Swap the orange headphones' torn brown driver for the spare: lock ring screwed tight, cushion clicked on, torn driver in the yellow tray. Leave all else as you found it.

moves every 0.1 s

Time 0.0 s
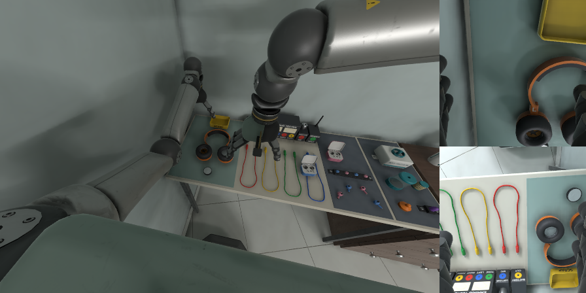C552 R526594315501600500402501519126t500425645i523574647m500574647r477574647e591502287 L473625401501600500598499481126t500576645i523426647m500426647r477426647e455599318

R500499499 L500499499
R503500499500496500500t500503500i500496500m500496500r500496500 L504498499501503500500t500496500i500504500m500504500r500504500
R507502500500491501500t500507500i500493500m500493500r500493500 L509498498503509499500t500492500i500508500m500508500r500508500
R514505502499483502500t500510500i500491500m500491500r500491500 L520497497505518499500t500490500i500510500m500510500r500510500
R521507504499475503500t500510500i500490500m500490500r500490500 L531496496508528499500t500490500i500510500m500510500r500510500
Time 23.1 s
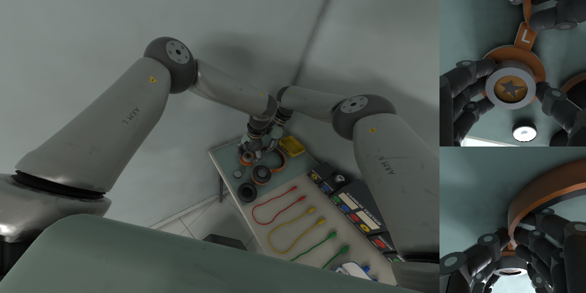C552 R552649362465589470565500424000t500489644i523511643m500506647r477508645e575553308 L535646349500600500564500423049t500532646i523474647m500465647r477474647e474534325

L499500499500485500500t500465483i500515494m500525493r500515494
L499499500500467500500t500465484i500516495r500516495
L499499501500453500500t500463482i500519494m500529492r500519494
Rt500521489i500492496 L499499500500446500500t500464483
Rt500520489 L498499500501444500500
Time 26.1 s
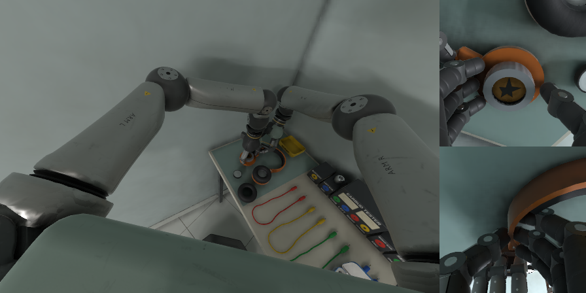C552 R552649362465589470565500424000t500489644i523511643m500506647r477508646e574553308 L534646348501600500438500422064t500538645i523463647m500457647r477463646e468549329

L499498500500515500500i500498500m500500499r500498501
L499498500500534500500t500501500i500501500m500502500
L499499500500547500500m500503500r500501500
L499499500500553499500
L499499500500555499500m500502500
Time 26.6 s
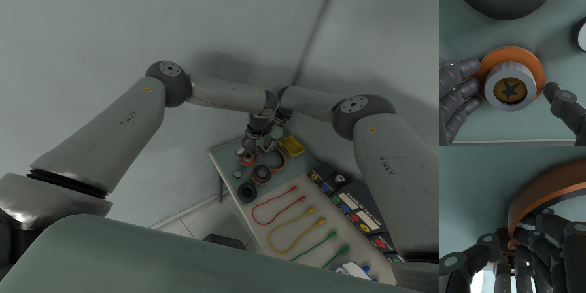C552 R552649362465589470565500424000t500489644i523511643m500506647r477508645e574553308 L534646349500600500403500475067t500542645i523459646m500457647r477459647e469545328

L499499500500556500500m500502500e509483495
L500499500500556500500
L500498500500556499500
L500498500499556499500
Rt500521489i500491496m500483491r500488495 L500499500499556500500
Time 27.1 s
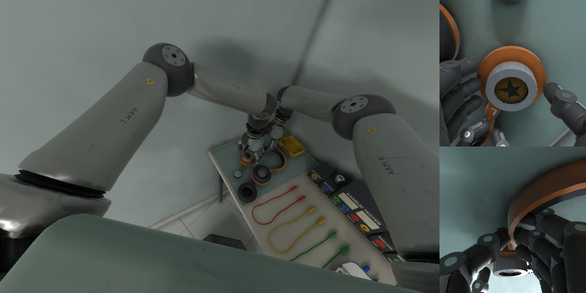C552 R552649362465589470565500424000t500489644i523511643m500506647r477508645e574553308 L534646349500600500431500572066t500542645i523459647m500459647r477459647e472536326

Rt500519490r500489495 L500499500500556500500e507494496
L500499500500556499500e503500499
L500499499500556499500e501506501
Rt500523487i500490495m500482490r500487494 L500499498500557500500e502505500
Rt500519490i500492496m500484492r500489495 L500499498500557500500e504502499
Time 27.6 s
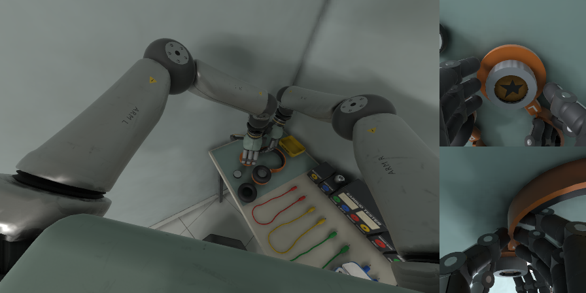C552 R552649362465589470565500424000t500489644i523511643m500506647r477508645e574553308 L535646349500600500518500598066t500542645i523459647m500459647r477459647e474535325

L500499499500556500500e502503500
L500500498500556500500e501503500
L499500498499556500500e501503500
L499499498499556500500e499504501
L499499498500557499500e501501500
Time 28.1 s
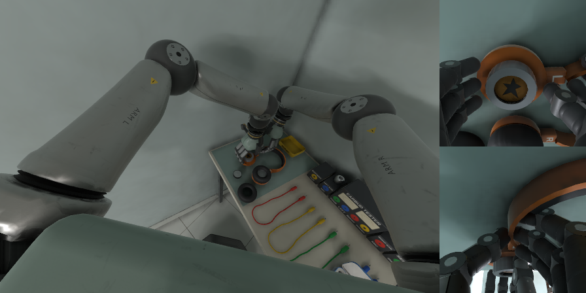C552 R552649362465589470565500424000t500489644i523511643m500506647r477508645e574553308 L535646349500600500598500522066t500542645i523459647m500459647r477459647e474535325

L500499498500557499500e502500499
L499498499500556500500t500499500i500501500m500501500r500501500e503501499
L499499498500552500500t500495500i500505500m500505500r500505500e500504501
L499499498500547500500t500492500i500508500m500508500r500508500e499503501
L498500499499530500500t500489500i500510500m500510500r500510500
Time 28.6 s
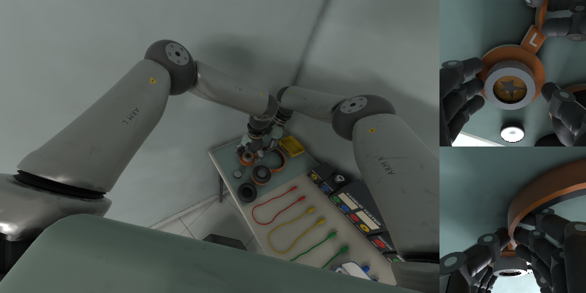C552 R552649362465589470565500424000t500489644i523511643m500506647r477508645e574553308 L535646348500600500571500430058t500539645i523463647m500463647r477463647e474535325

L499499499499512500500t500488500i500511500m500511500r500511500
Lt500488500i500512500m500499500r500512500
Lt500491498i500504499m500506499r500504499
L499499499501498500500t500477492i500508497m500517496r500508497
L499499500501485500500t500465484i500516494m500526493r500515494
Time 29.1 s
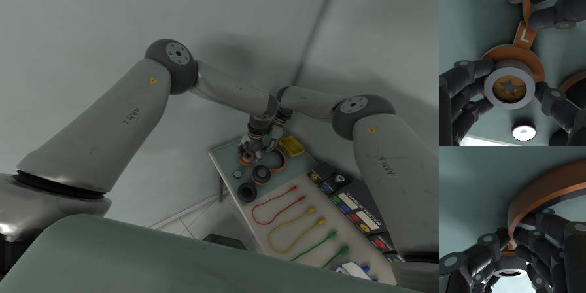C552 R552649362465589470565500424000t500489644i523511643m500506647r477508645e574553308 L535646348500600500564500423048t500530645i523472646m500464647r477474646e474535325

L499499500500467500500t500465484i500517495r500515495
Rt500521489i500490495m500482491 L499499500500453500500t500464483i500519495m500529493r500518495
Rt500524487i500488494m500481490r500487494 L499499500500446500500m500530492r500517495
Rt500527484i500486493m500479488r500485493 L499499500501445500500
Rt500528483m500478488r500484493 L498499499501444500500
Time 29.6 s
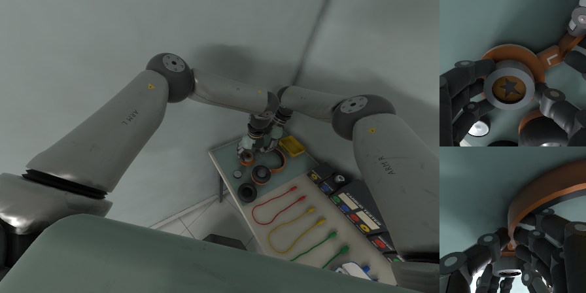C552 R552649362465589470565500424000t500489644i523511643m500506646r477508645e574553308 L536646349500600500600500497046t500529644i523473646m500465647r477475646e471542327

Rr500484492 L498499499500443500500
L498499499500444500500e497513502
L498499499500444501500e500507501
L498499499500444501500e502502500
L498499498500444501500e500502501
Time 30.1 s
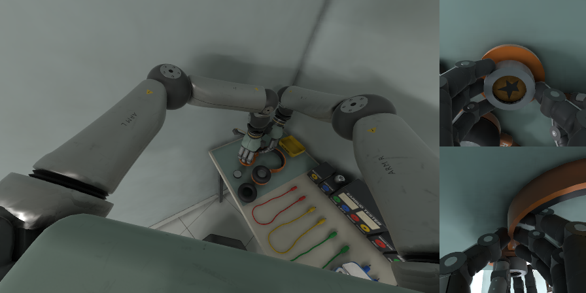C552 R552649362465589469565500424000t500489644i523511643m500506646r477508646e574553308 L535646350500600500551500586046t500529644i523474646m500465647r477475646e469547328

L498499498501444500500e500500500
L498499498501443501500e500499501
L498499498500443501500e503500499
L498500497500445500500e500501500
L498499498500445500500e500499500
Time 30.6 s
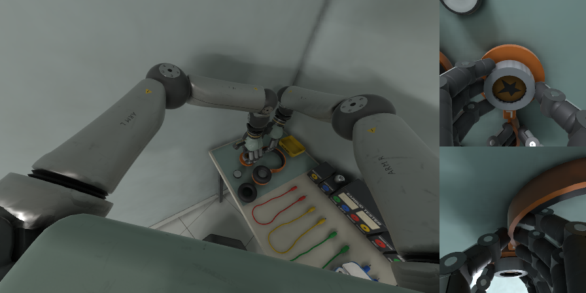C552 R552649362465589469565500424000t500489644i523510643m500506646r477508646e574553308 L535646350500600500450500587046t500529644i523474646m500465647r477475646e468547329

L498499497500444501500e502501500
L499499497500444501500e503502499
L499500497501444501500e503500499
L500499497501444501500e502500500
L500499497500444501500e502502500
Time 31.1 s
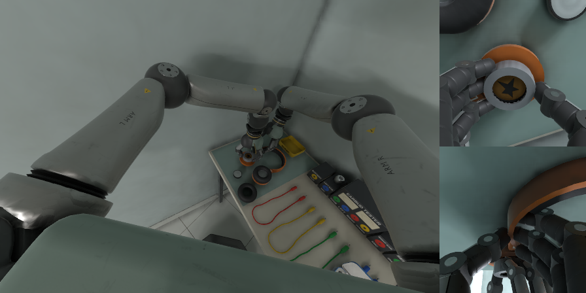C552 R552649362465589470565500424000t500489644i523510643m500506646r477509646e574553308 L534646349500600500400500499046t500529644i523474646m500465647r477476646e468547329

L500500497500444500500e502503499
L500499498500447501500e504502499
L500499498500453501500e504499499
Rt500527484m500479488 L500498499500470501500
Rt500522488i500490495m500482490r500487494 L500496499500488501500
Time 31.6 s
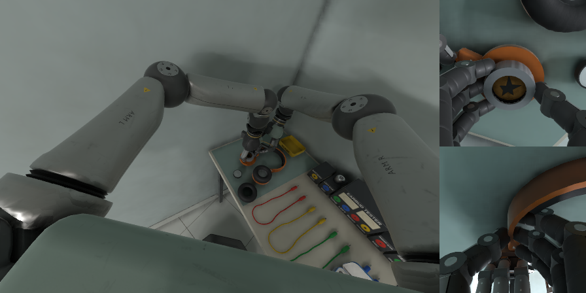C552 R552649362465589470565500424000t500489644i523510643m500506646r477508645e574553308 L534645349500600500436500423046t500529644i523474646m500465647r477475646e468546329

Rt500521489i500491495m500482491 L500488499
Rt500519491i500492496m500484492r500489495 L499481499
L499480499e499485499
L499483499e501484498
L499490499i500519494r500515496e500491499
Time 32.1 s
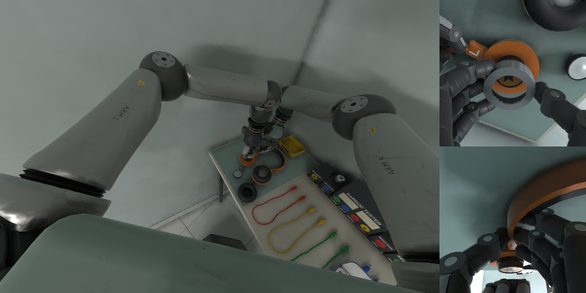C552 R552649362465589470565500424000t500489644i523511643m500506646r477508645e575553308 L535638349500600500438500422046t500529644i523474646m500465647r477475646e468540328

L499496499e502497499
L499499499e500502500
Le501503500
hold
Rt500517492i500493497m500486493r500491496
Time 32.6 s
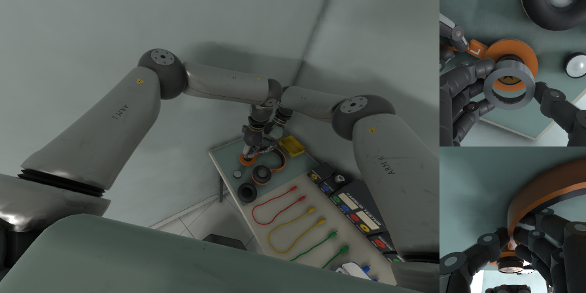C552 R552649362465589470565500424000t500489644i523511643m500506646r477508645e574553308 L534637348500600500438500422046t500529644i523474646m500465647r477475646e468540328

Rt500507497i500497498m500494497r500496498 L500498493500502500500
Rt500499500i500501500m500501500r500501500 L502496486500505500500
R499499498501500500500 L505492474500510499500
R499498498t500499500r500501500 L507489462500514499500
R500494498t500499500i500501500m500500499r500502500 L509486455500517500500e507485495
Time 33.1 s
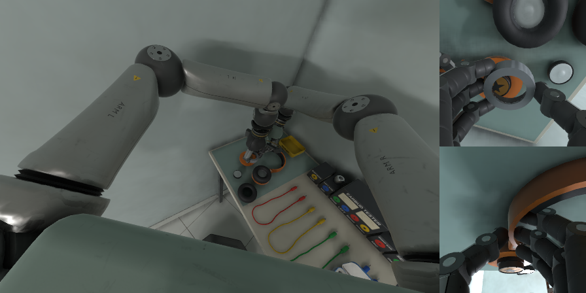C552 R552649362465589470565500424003t500487644i523512643m500508647r477509645e575553308 L537634338501600500428500431046t500529644i523474646m500465647r477475646e467538328

R501489499t500498500i500502500m500502500r500503500 L510485452500519500500e513477491
R500482498500502498500t500494500i500508501m500507500r500507501 L510486450500519500500e513477490
R497477496500505495500t500490500i500513502m500514500r500511501 L510486449500519500500e515484490
R489478491501512491500t500488501i500515503m500516500r500513501 L510486450500519500500e516488490
R480483485503518486500t500487500i500515502m500515500r500513500 L510486451500519500500e517489489
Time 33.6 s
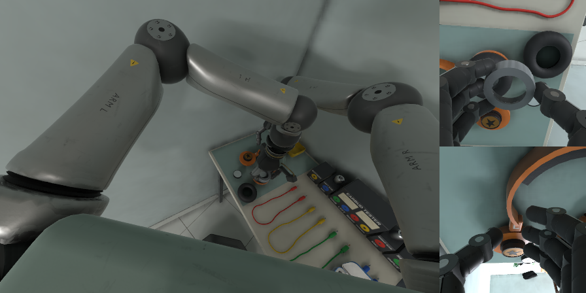C552 R550640361470592474558496419024t500479645i523524646m500520647r477520646e581545307 L542627311500600500408501461046t500529644i523474646m500465647r477475646e475527323

R473486480504523483500t500487500i500514501m500513500r500513500 L510486452499518500500e518490488
R469488479506526482500t500487500i500513500m500512500r500512500 L509487455499517500500
R469490479508527483500t500491500i500508500m500508500 L506490466500513500500
R470492480508525484500e491489502 L503493477500509500500
R477494485506520489500i500500501e484486504 L501496488
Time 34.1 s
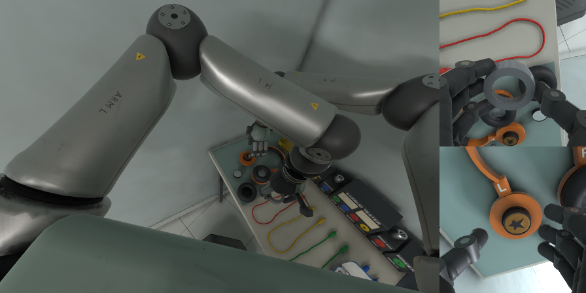C552 R536635351493600495514496401054t500464645i523540646m500535647r477535646e588539304 L546621291500600501401500488046t500529644i523474646m500465647r477475646e483522317

R484496490505514493500i500498500e486489503
R492498494503507496500i500497500
Ri500497500
Ri500497500
hold
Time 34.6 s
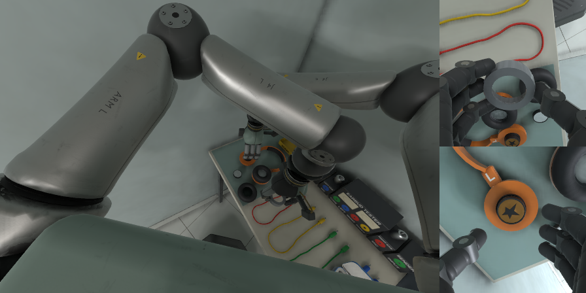C552 R532634349500600501501501400056t500463645i523537647m500536647r477535646e585536304 L547621290500600500401500488046t500529644i523474646m500465647r477475646e483522317

hold
R500504500
R501509500499501500500
R502515500
R502519501
